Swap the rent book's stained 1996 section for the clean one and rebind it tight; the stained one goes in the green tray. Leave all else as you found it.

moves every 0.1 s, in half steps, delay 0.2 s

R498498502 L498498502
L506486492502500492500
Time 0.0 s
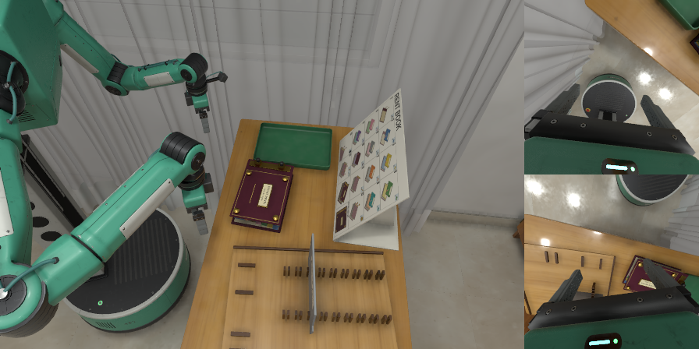C551 R457693378500600499473501596110e400640304 L444726496500600500526500404110e365706531

L519466477505502480500
L531444459507506466500
L542426447510506454500
L550414440510506448500
L552410438510508448500
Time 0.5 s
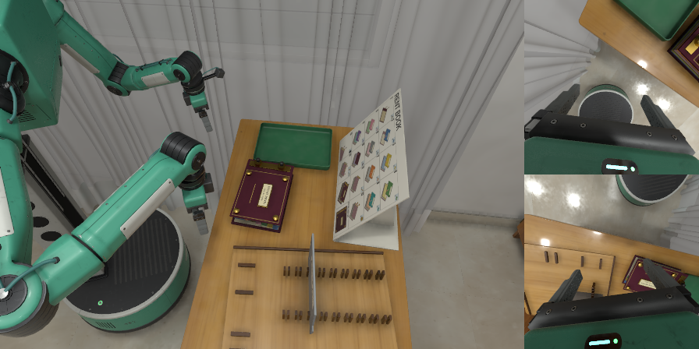C551 R457693378500600499473501596110e401641304 L449717490518598504524500403110e367705530

L550412440510508448500
L548410438510508448500
L548410438510506448500
L548406438510506446500e547474486
L546406438510508446500
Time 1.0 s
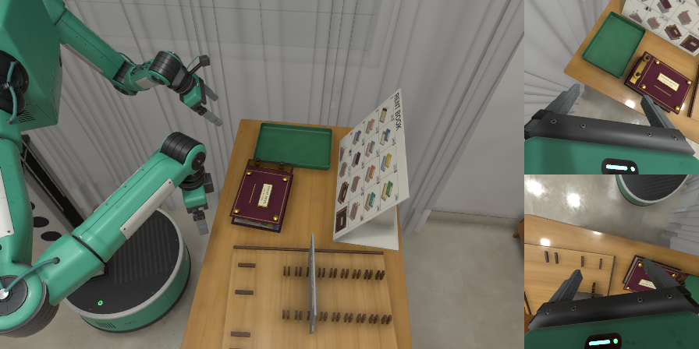C551 R457693378500600499473501596110e401641304 L463694473561579511518500402110e376701526

L544406438510508448500
L538418445510506456500
L528434457507506464500
L515460475505504476500
L504480492e512490502
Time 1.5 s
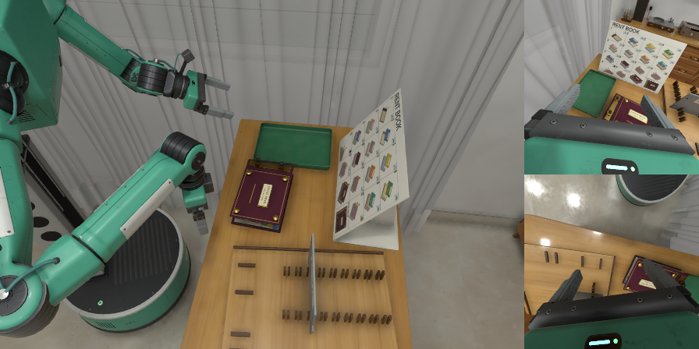C551 R457693378500600499473501596110e401641304 L475671457589544513513503401110e387695521

hold
hold
hold
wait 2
L496498504
hold
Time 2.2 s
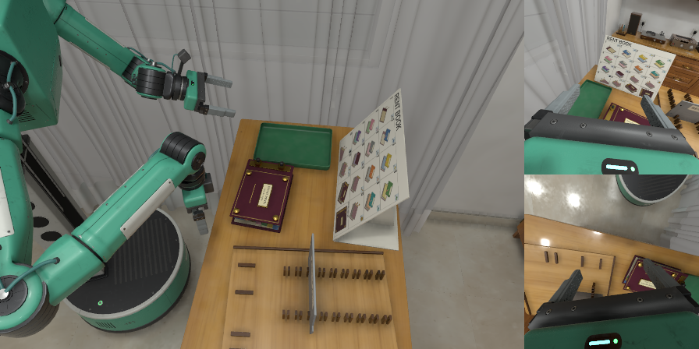C551 R457693378500600499473501596110e401641304 L476668455592537512512504401110e390693520

hold
hold
B500499500
B502492499
B506480498
L500498496 B510467496
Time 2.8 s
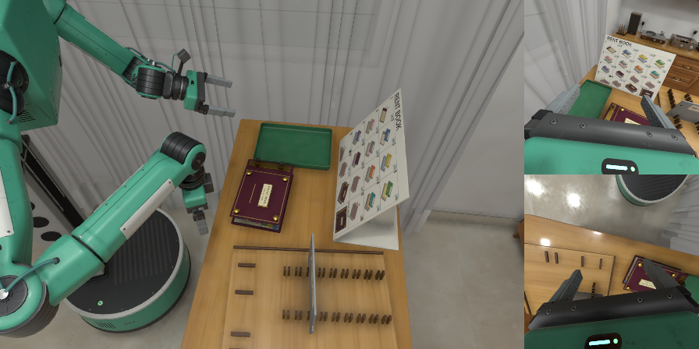C551 R457693377500600499473501596110e401641304 L476668455592537512512504401110e390693521

B512455495
B514447494
B516443494
B516443494
B515446494
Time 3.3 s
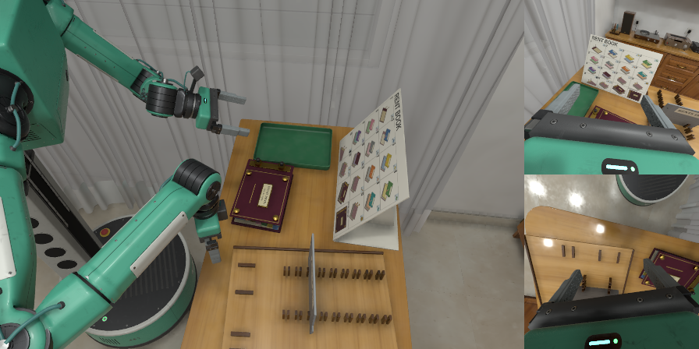C551 R467694356500600499475501597110e408641286 L488668433592537511510504401110e401693503

B513453494
B510463495
B507475497
B503488499
hold
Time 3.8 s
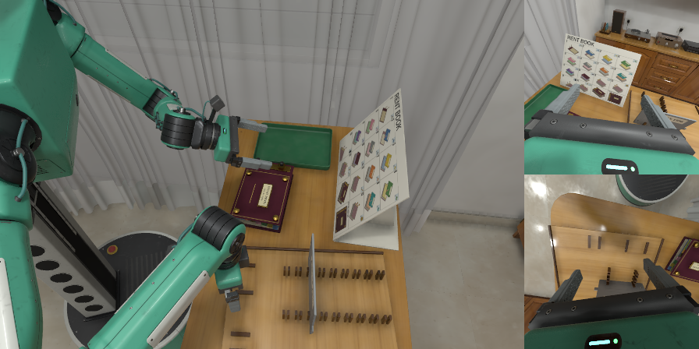C551 R479694331500600500477500597110e419641261 L501668407592538509508504400110e416693478

hold
hold
hold
hold
hold
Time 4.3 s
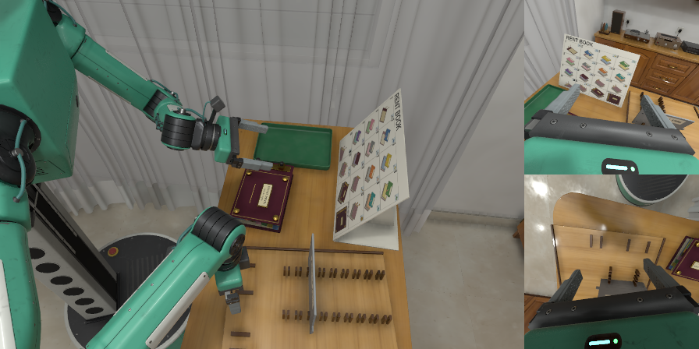C551 R478693331500600499477501597110e420641259 L501667407592537509508503400110e417693476

hold
hold
hold
hold
R498502500 L498500500
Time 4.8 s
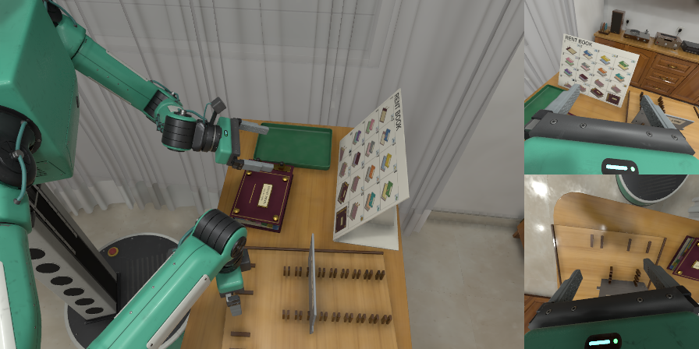C551 R479693330500600499477501597110e420641258 L501667406592537509508504400110e417693475

R498510500e502514502 L498510502e502512498
R496524502e502530502 L496526502e502528498
R498538502e502544502 L498540502e502540498
R498548502e500548502 L498548502e498544500
R498552502e500550502 L498552502e496546502
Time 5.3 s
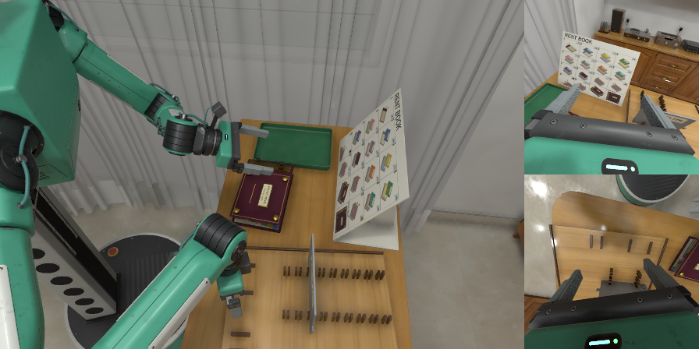C551 R479697330500600499477501597110e420643258 L501672406592537509508504400110e417696475

R496546502e500546502 L496546502e498544500
R498538502e502544502 L496538502e502542498
R498538502e502546502 L496540502e502542498
R498542500e500546502 L498542502e502542498
R498542500e500546500 L498542502e502542498
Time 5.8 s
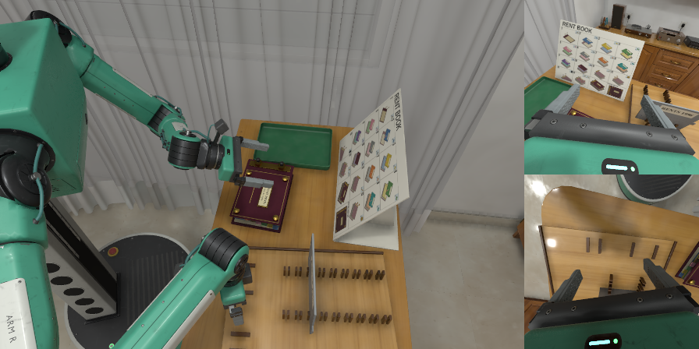C551 R479710330500600499477501597110e420655259 L501684406592537509508504400110e416707476

R498540502e502546502 L498540500e502542498
R498538502e502544502 L498538500e502542498
R496532502e502542500 L498532502e504538496
R498518500e502532500 L498518502e506528496
R498504502
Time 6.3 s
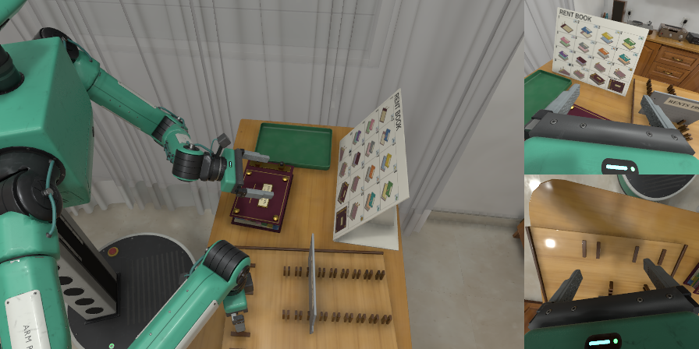C551 R479722330500600499477501597110e420667259 L501696406592537509508504400110e417719476

R498498502 L496498502
hold
hold
hold
R499480514512514502496 L508498500492514504494
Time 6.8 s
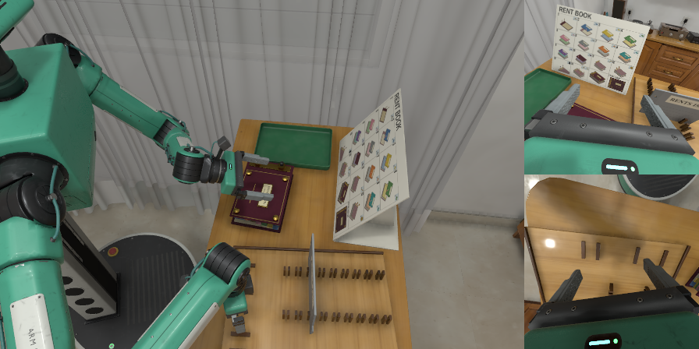C551 R479723330500600499477501597110e420670259 L501697406592537509508504400110e417723475

R501458526524528507490 L518498501486530509486
R505442538534536509500 L522500505480542513500
R506434544538540511495 L522502507477548517490
R508426546539542515500 L520502511475550521500e509476580
R510420548541542518494 L517506517477550523487
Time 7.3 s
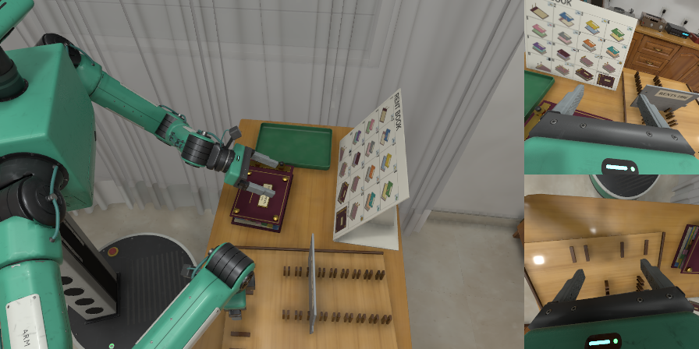C551 R480715336497598518497482598095e419668258 L505698407588544484485492401087e417722482

R510416550541540518500 L511514530483548529500
R508414550541540520495 L502522544491542538486
R508412548541538521500 L492532564502530544500
R510410546541536523494 L479544577514520549490
R512410546543536526500 L469552585526508547500
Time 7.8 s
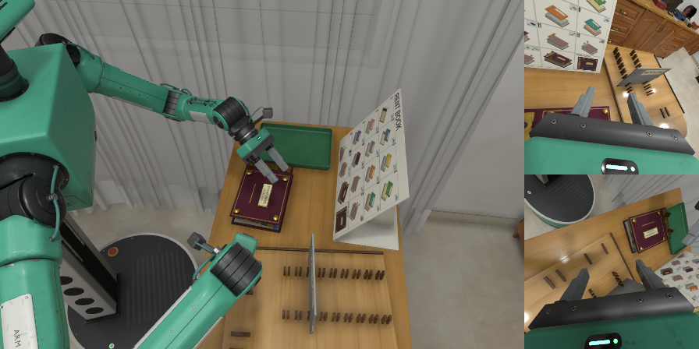C551 R482693349495584554538451579084e418665257 L508702414559560446454470417059e420714503

R512410544543534526495 L463554587536498545491
R512412542543532528500 L461554587542492544500
R515416539541530529495 L459550585543488542493
R519420537541530531500 L457550585545488540500
R521424535543530532495 L455546580545488538495
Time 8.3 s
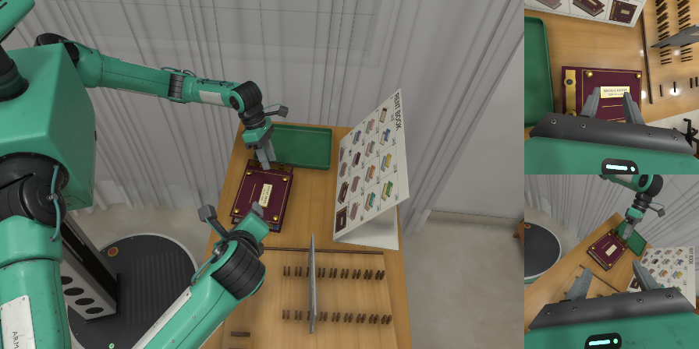C551 R486670360499557582571442541068e419667257 L500716436527590466464476410033e423703514

R523430533543528534500 L459538571541488531500e520464513
R523438529541526535495 L468528555531490525500e519458517
R527444525541526537500 L481516535519494515500e514470510
R529454523541524537495
R531464521539524537500
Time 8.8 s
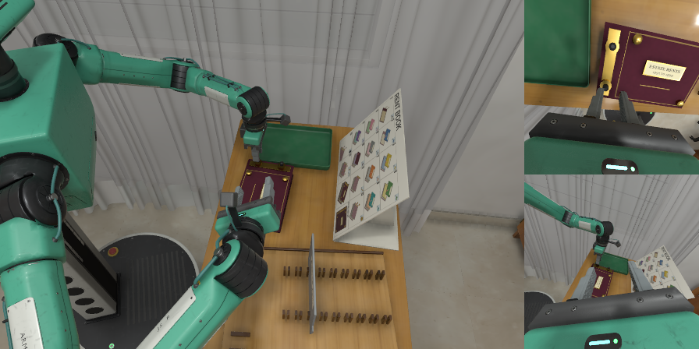C551 R493652368510524597592461501058e421672259 L491726453501600499478499403028e427694518

R533472519537524539495
R535482519537524539500
R537492519537524541495
R537504517534524543500
R537512517534522543496
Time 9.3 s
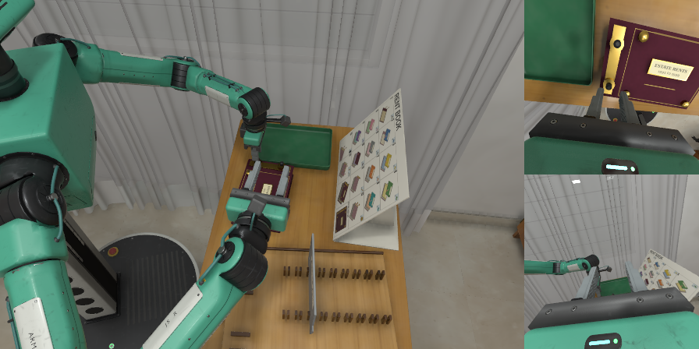C551 R502644373528497596596501473043e422677262 L491726453500600500478500402028e428693519

R535526517532522543500
R533538519532524545495
R529548521530524547500
R525558525528524547495
R519572525524524547500
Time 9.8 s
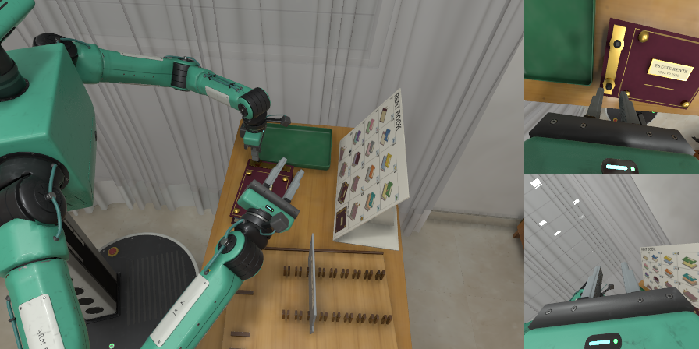C551 R513651378551486585578549462034e424677263 L491726453500600500478500402028e428693518

R511582526524524549495
R501594530520524549500
R491602534518524549495
R479606537516524549500
R469604537514524549496
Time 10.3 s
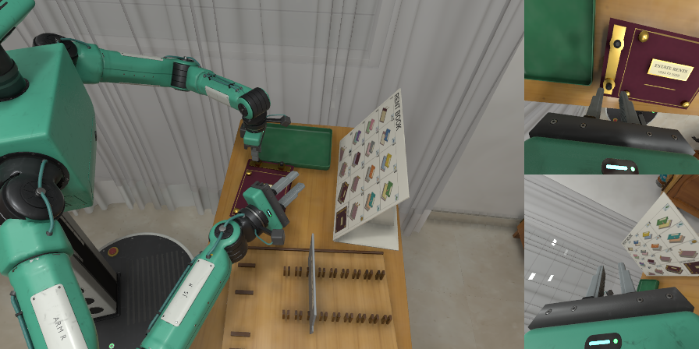C551 R517672386572496569539585465019e432671265 L491726453500600500478500402028e428693518

R459602537510524546500
R451600536508524542496
R441596536507522540500
R433592534505522540497
R425584529501522538500e510558548
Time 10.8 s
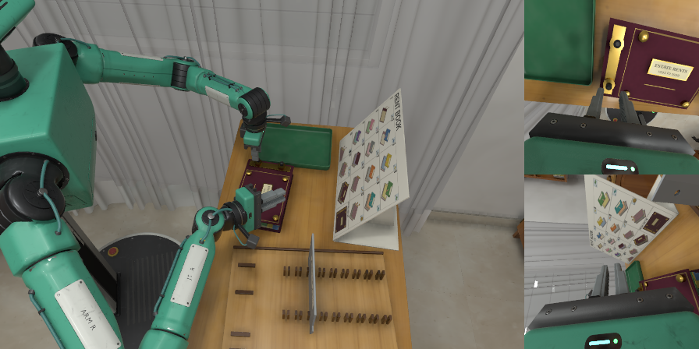C551 R508700395582521553493596472011e438685275 L491726453500600500478500402028e428693518

R417580525499520534500
R411572521497520532500
R409566517495520530494
R421550513495516524500
R442538508495512518500
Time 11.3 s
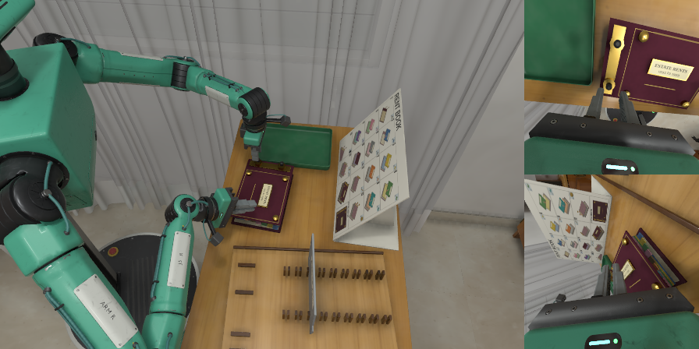C551 R487721402579548538458588477000e439702287 L491726454500600500478500402028e428693518

R468518503498506510500
R488506502
hold
hold
hold
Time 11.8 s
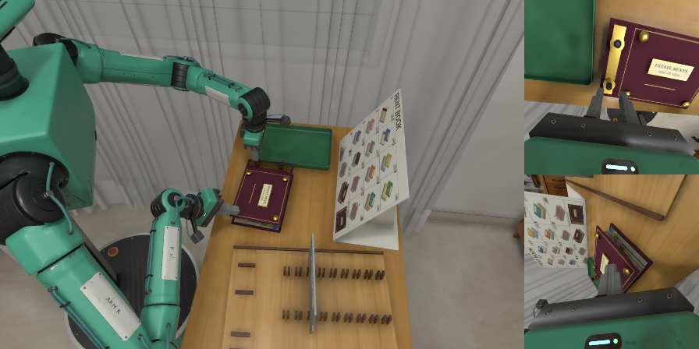C551 R477728403576557531447582478000e436711294 L491726454500600500478500402028e428693518

hold
R498496500 L498498500
L498500498
R496496502
hold
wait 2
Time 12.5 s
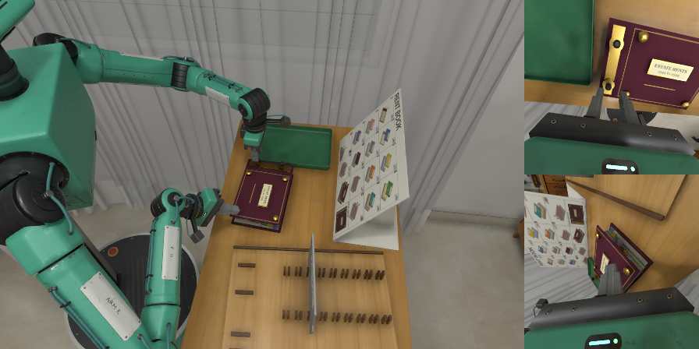C551 R477728403576557531447582478000e436711294 L491727453500600500478500402028e428693518

Re514490501
Re528476499
R500498500e536468499
Re530472499
hold
hold
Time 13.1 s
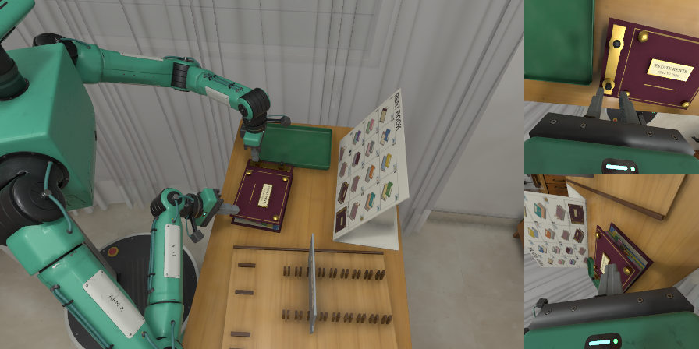C551 R477728403576557531447582478000e440707294 L491727453500600500478500402028e428693518

hold
R498498500 Le506484506
Le509468516
Le511460518
hold
